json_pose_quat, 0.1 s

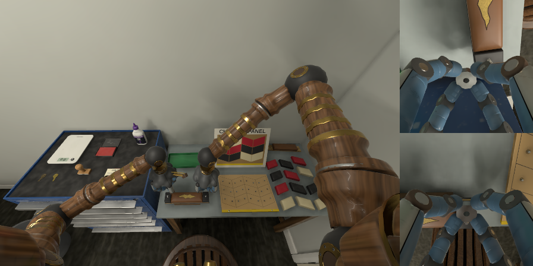R 435 -54 112, 0 0 -100, -75 -67 1, 23, tips 0 -21 178, 22 0 178, 0 21 178, -21 0 178. L 444 156 124, -1 0 -100, -83 -56 0, 24, tips 0 22 178, 22 0 179, 0 -22 178, -21 1 179. Base. Camera 116 -3 887, 68 -4 -73, -6 -100 0
{"right": {"position": [0.435, -0.054, 0.112], "rotation": [0.003, 0.913, -0.409, -0.001], "gripper": 0.023, "thumb": [0.000, -0.021, 0.178], "index": [0.022, 0.000, 0.178], "middle": [0.000, 0.021, 0.178], "ring": [-0.021, 0.000, 0.178]}, "left": {"position": [0.444, 0.156, 0.124], "rotation": [0.000, -0.883, 0.469, 0.004], "gripper": 0.024, "thumb": [0.000, 0.022, 0.178], "index": [0.022, 0.000, 0.179], "middle": [0.000, -0.022, 0.178], "ring": [-0.021, 0.001, 0.179]}, "base": [0.000, 0.000, 0.000]}

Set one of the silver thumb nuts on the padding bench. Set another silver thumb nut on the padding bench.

{"right": {"position": [0.473, -0.056, 0.100], "rotation": [0.001, 0.886, -0.464, -0.001], "gripper": 0.008, "thumb": [0.000, -0.011, 0.173], "index": [0.010, -0.001, 0.172], "middle": [0.001, 0.009, 0.172], "ring": [-0.011, 0.000, 0.173]}, "left": {"position": [0.480, 0.155, 0.114], "rotation": [-0.004, -0.767, 0.642, 0.002], "gripper": 0.009, "thumb": [0.000, 0.010, 0.172], "index": [0.002, 0.001, 0.168], "middle": [0.001, -0.004, 0.168], "ring": [-0.003, -0.001, 0.169]}}
